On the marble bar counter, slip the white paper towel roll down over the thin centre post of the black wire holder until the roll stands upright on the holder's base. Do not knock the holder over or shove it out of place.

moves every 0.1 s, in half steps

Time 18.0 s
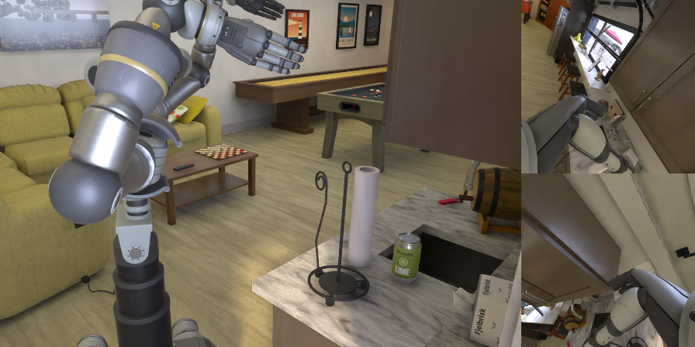C519 R508508447563525574569525432080t513490603i518589604m503590605r489590602l476588586e439555390 L505487590547529417417483447080t513510603i518411604m503411605r489410602l476412586e443544637

hold
R504510505498500501500
R510526511494498502500
R520544523491496503500
R530560534487494504500
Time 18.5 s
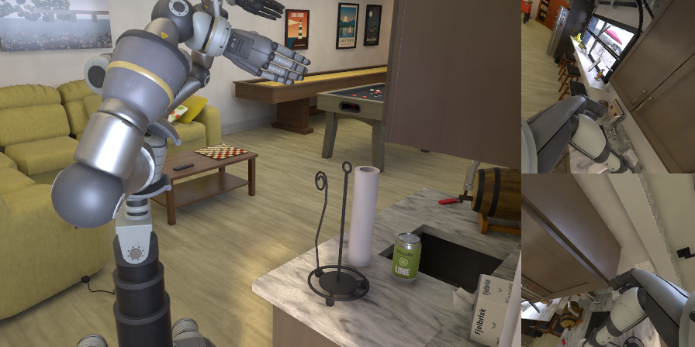C519 R510514450562528573570523432080t513490603i518589604m503590605r489590602l476588586e440557389 L505487590547529417417483447080t513510603i518411604m503411605r489410602l476412586e443544637

R540570546483492506500
R548574556481492506500
R552572561481492506500
R552566561481492506500
R554560560481492506500e657562543
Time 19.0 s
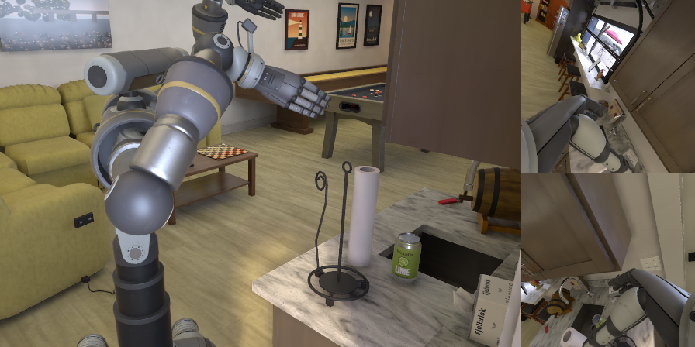C519 R522533464554544572574515434080t513490603i518589604m503590605r489590602l476588586e456561392 L505487590547529417417483447080t513510603i518411604m503411605r489410602l476412586e443544637

R559560565482492508500e650562560
R559556571481492506500
R557556572481492506500
R559556571481492506500
R561558570481492506500
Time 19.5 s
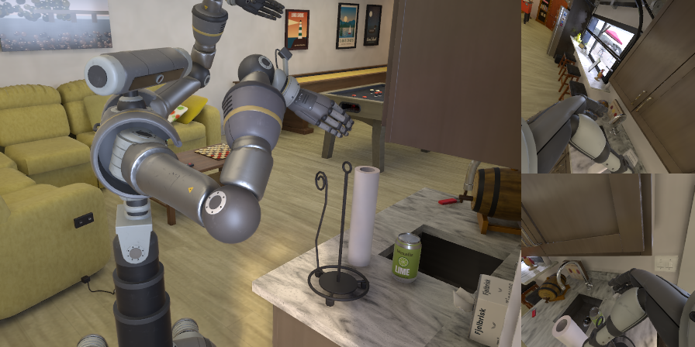C519 R537549482546559566578509438080t513490603i518589604m503590605r489590602l476588586e488573409 L505487591547529417417483447080t513510603i518411604m503411605r489410602l476412586e443544637

R561560570481492506500
R559560569481492506500
R559560569480492504500
R556562568480492504500
R556564566481494506500
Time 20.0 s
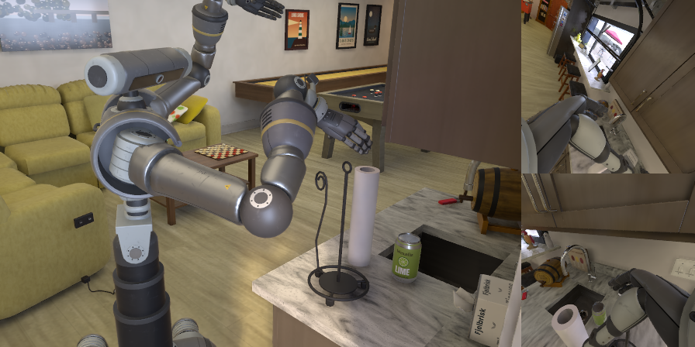C519 R555568502536574556583502444080t513490603i518589604m503590605r489590602l476588586e503580426 L505487590547529417417483447080t513510603i518411604m503411605r489410602l476412586e443544637

R552564563481494506500
R544562557485494505500e524512547
R534556546492496503500
R523544532
R513532521
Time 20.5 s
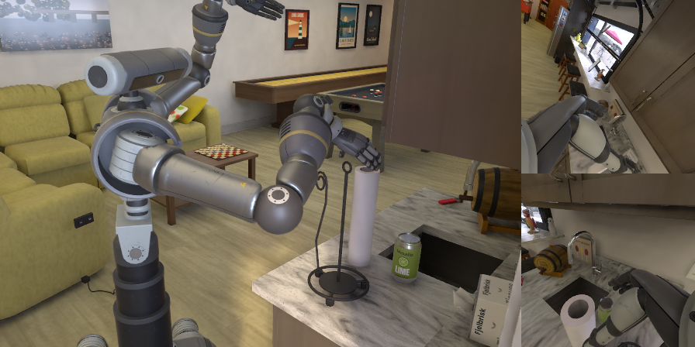C519 R565583515532580551585500447080t513490603i518589604m503590605r489590602l476588586e508584438 L505487590547529417417483447080t513510603i518411604m503411605r489410602l476412586e443544637

R508518512500500500500
hold
R501502502
hold
hold
R506514504
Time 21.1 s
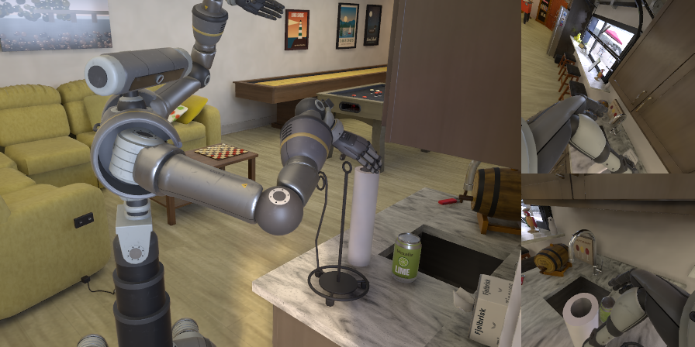C519 R565584516532580551585500447080t513490603i518589604m503590605r489590602l476588586e509586439 L505487590547529417417483447080t513510603i518411604m503411605r489410602l476412586e443544637

R510530511
R515540520
R518544523
R517546526
R516542524
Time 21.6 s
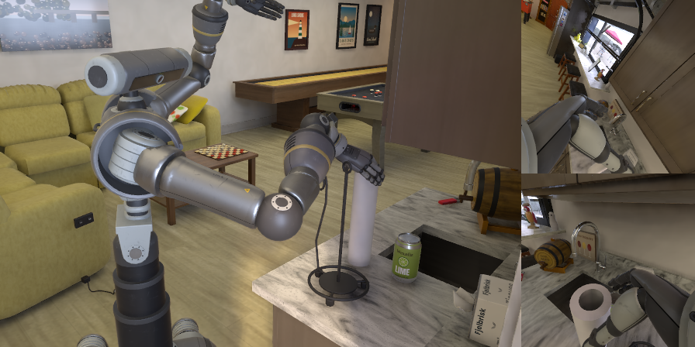C519 R570596522532580550585500447080t513490603i518589604m503590605r489590602l476588586e509591443 L505487590547529417417483447080t513510603i518411604m503411605r489410602l476412586e443544637

R513534521
R510528518
R509522514e503502509
R506514511
R503506503
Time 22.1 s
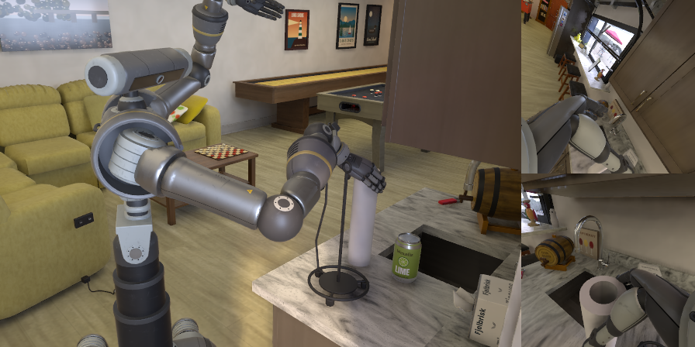C519 R572602526532580551585500447080t513490603i518589604m503590605r489590602l476588586e510593447 L505487591547529417417483447080t513510603i518411604m503411605r489410602l476412586e443544637

hold
hold
Rt500502501i500498501m500498500r500498500l500499501
Rt500505501i500495501m500495500r500495500l500497502
Rt500504501m500495500r500495500
Rt500505500i500495500m500495500r500495500l500497502
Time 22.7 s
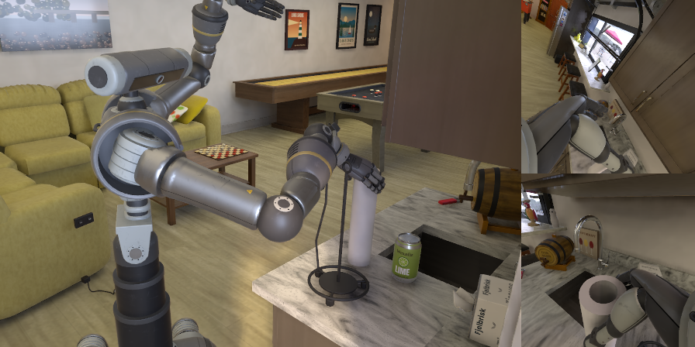C519 R572602526532580551585500447077t513494604i518584605m503585605r490585602l476585587e510593447 L505487590547529417417483447080t513510603i518411604m503411605r489410602l476412586e443544637

Rt500506500i500495500m500495500r500495500l500496502
Ri500495500m500495500r500495500
Rt500505500i500495500m500495500r500495500l500497501
Rt500506500i500495500m500495500r500495500l500497501
Rt500506500i500495500m500495500r500495500
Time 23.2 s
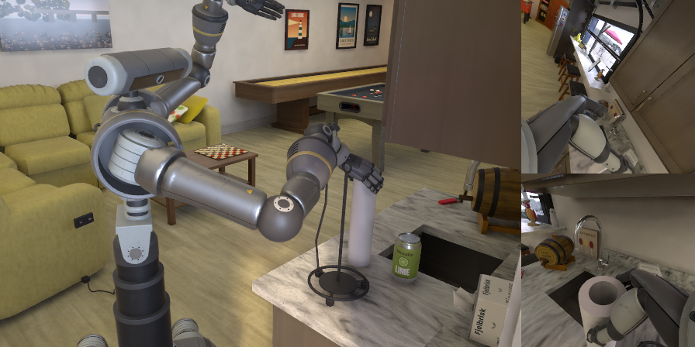C519 R572602525532580551585500447062t513502604i518577605m503577605r490577602l476580590e510593447 L505487590547529417417483447080t513510603i518411604m503411605r489410602l476412586e443544637

Rt500501500i500501500m500495500r500495500l501497502
Ri500501500m500495500r500495500l501494502
Rt500505500i500497500m500499500r500496500l500493502
Rt500513501i500493501m500499500
Rt501518500i500491501m500498500l500498500
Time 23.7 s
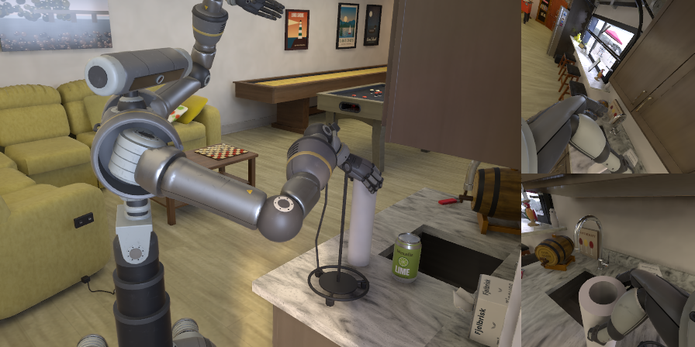C519 R572602525532580551585500447059t513504605i518576606m503575605r490571602l477572592e510593447 L505487590547529417417483447080t513510603i518411604m503411605r489410602l476412586e443544637

Ri500491500m500496499
Rt500515499m500495499
Ri499490500
hold
hold
R500484500
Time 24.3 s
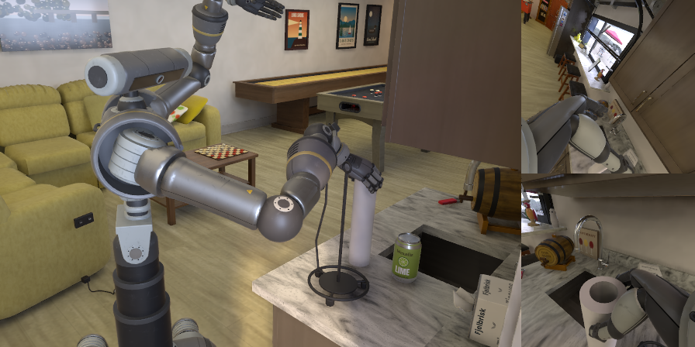C519 R572602526532580551585500447055t513506605i517575605m503575605r490571602l477572592e510593447 L505487590547529417417483447080t513510603i518411604m503411605r489410602l476412586e443544637

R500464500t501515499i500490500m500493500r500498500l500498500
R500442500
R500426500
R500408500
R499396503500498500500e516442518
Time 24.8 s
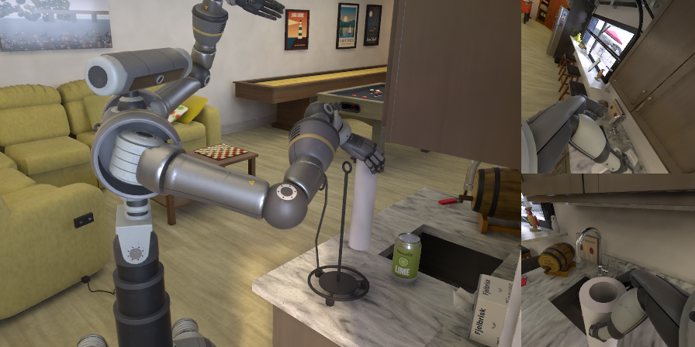C519 R572588525532580551585500447054t513507605i517573605m503573605r490569602l477570592e512586450 L505487590547529417417483447080t513510603i518411604m503411605r489410602l476412586e443544637

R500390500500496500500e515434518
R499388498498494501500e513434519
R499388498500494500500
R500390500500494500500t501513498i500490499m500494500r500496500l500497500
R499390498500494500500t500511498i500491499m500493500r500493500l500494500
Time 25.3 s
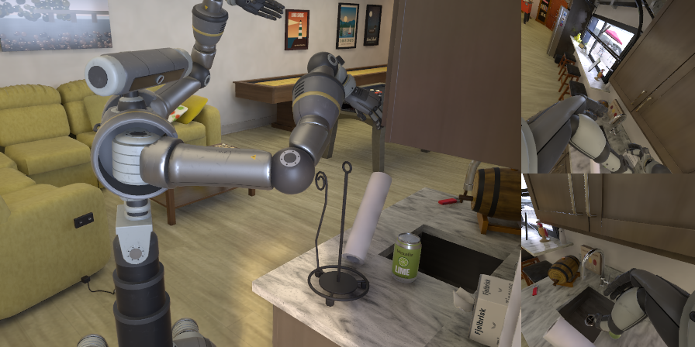C519 R572555525529580552587500451030t514522604i517563605m503567605r490568602l477569592e516569455 L505487590547529417417483447080t513510603i518411604m503411605r489410602l476412586e443544637

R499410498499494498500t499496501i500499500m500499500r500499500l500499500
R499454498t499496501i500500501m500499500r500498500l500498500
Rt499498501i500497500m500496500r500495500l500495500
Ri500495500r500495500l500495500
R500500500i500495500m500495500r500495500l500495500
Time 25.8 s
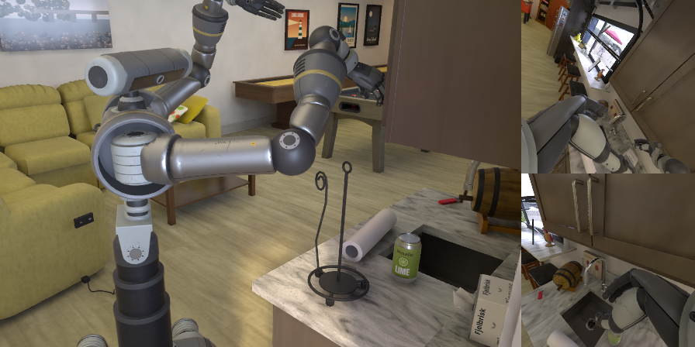C519 R572544525528580552588500453023t513523604i517557605m503560605r490560602l477562592e516562458 L505487590547529417417483447080t513510603i518411604m503411605r489410602l476412586e443544637

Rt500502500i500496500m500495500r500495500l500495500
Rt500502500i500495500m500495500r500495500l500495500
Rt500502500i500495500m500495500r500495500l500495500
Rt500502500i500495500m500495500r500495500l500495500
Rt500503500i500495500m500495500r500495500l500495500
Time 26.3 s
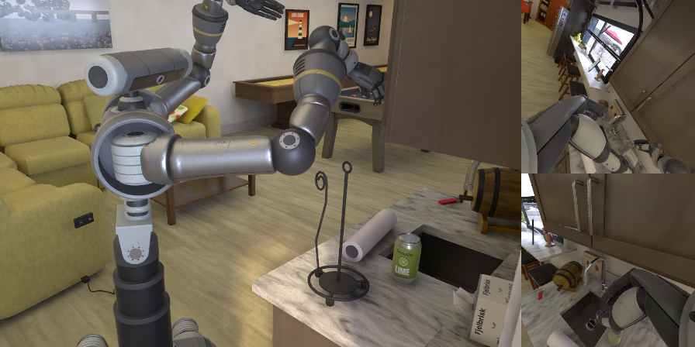C519 R572544525528580552588500453013t513526604i517550605m503553605r490553602l477554592e516562458 L505487590547529417417483447080t513510603i518411604m503411605r489410602l476412586e443544637

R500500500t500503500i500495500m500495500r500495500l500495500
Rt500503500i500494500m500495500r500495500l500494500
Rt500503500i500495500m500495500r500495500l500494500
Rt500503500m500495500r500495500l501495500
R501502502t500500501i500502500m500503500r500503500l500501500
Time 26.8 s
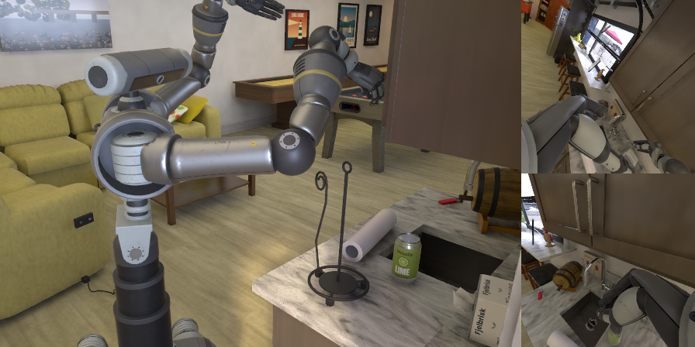C519 R572544525528580552588500453002t513530604i517543606m503546605r490546602l476546592e516562458 L505487590547529417417483447080t513510603i518411604m503411605r489410602l476412586e443544637

R500510513498500501500t500496500i500510500m500508500r500508500l500507500
R501520527496502499500t500492500i500514501m500511500r500510500l500511500
R500536544492504496500t500490500i500515500m500511500r500511500l500513500
R498552558490506495500t500489500i500513499m500511500r500511500l500510500
R497566568488506496500t500488500i500511499m500511500r500510500l500512500
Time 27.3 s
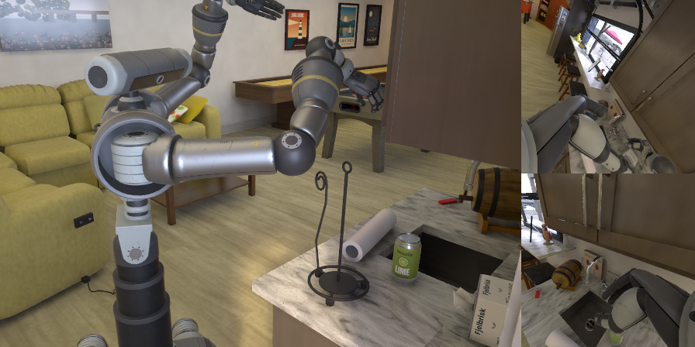C519 R572551534531582547587496451026t513520605i517559606m503559605r490559602l476560592e517564464 L505487590547529417417483447080t513510603i518411604m503411605r489410602l476412586e443544637

R498572570488506496500t500488500i500511499m500511500r500511500l501511500
R497578568487506494500t500488500i500511500m500511500r500512500l501510500
R497580566487506494500t500489500i500511500m500511500r500512500l500511498e499522549
R497582562485506494500t500489500i500511500m500511500r500511500l500510497
R498582558485506494500t500489500i500511500m500511500r500511499l500510496
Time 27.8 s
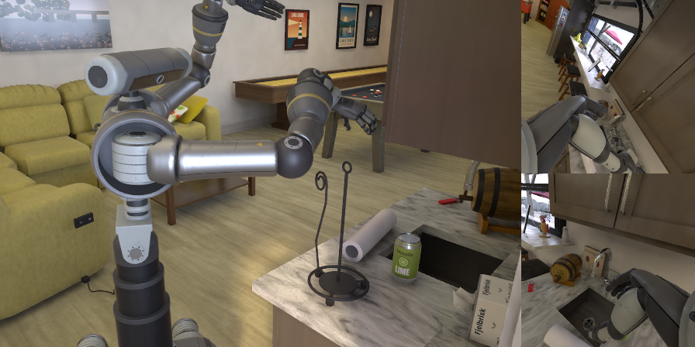C519 R571570550537585537584486448059t513504605i517575606m503575605r490576603l477576591e517571478 L505487590547529417417483447080t513510603i518411604m503411605r489410602l476412586e443544637

R499588555488506496500t500489499i500508500m500511500r500511499l500509496
R502590552488508496500t500491499i500508499m500509500r500509500l500507496
R502592546487508494500e488530552
R504594543487506494500r500502500e487530549
R506596538487506494500t500499500e483534550
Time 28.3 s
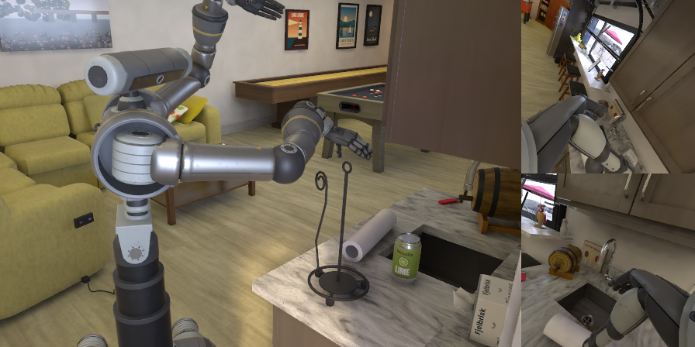C519 R572597564544587522579474445080t513490603i517588605m503589605r489590602l477586587e514580492 L505487590547529417417483447080t513510603i518411604m503411605r489410602l476412586e443544637

R510598530486506496500
R514598523488506496500
R516598516490504495500e478530541
R521594506e484522528
R525588498e485524520
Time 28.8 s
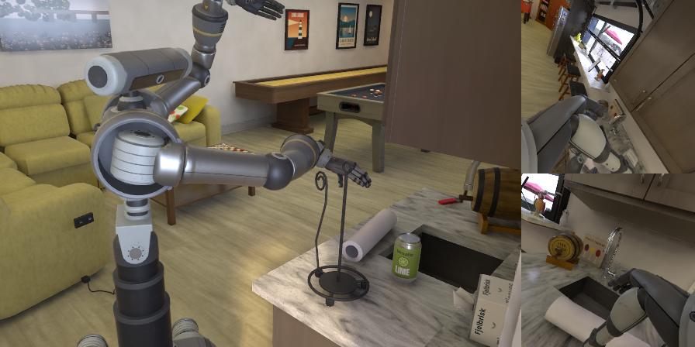C519 R576623570548587511576466444080t513490603i517588605m503590605r489590602l477586587e508588504 L505487591547529417417483447080t513510603i518411604m503411605r489410602l476412586e443544637

R523576492
R521560487
R515542489
R510526492
R505512496
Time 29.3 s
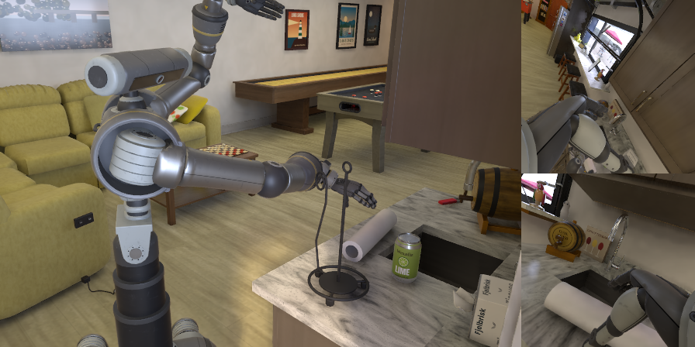C519 R581638567548587512576466444080t513490603i517588605m503590605r489590602l477586587e506594506 L505487590547529417417483447080t513510603i518411604m503411605r489410602l476412586e443544637

hold
hold
hold
R510512491
R517526482500502500500
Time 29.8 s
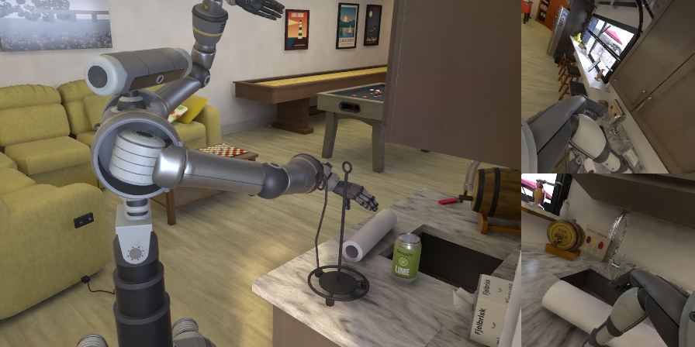C519 R582639566548587512576466444080t513490603i517588605m503590605r489590602l477586587e505595506 L505487590547529417417483447080t513510603i518411604m503411605r489410602l476412586e443544637

R522538472
R524542471
R522546470
R515548474
R512542479
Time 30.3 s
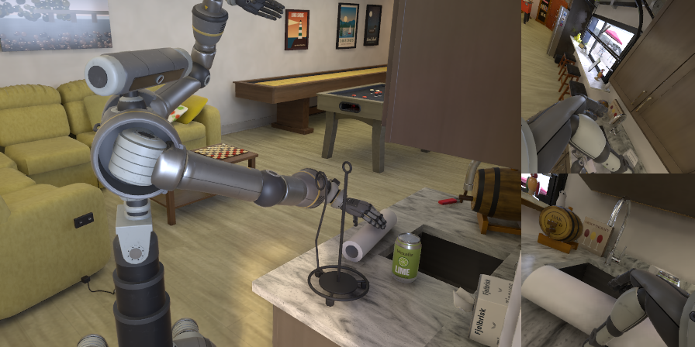C519 R588651559548587511575466444080t513490603i517588605m503590605r489590602l477586587e504600505 L505487590547529417417483447080t513510603i518411604m503411605r489410602l476412586e443544637

R510536484
R505526490
R502518493
R501510497
hold
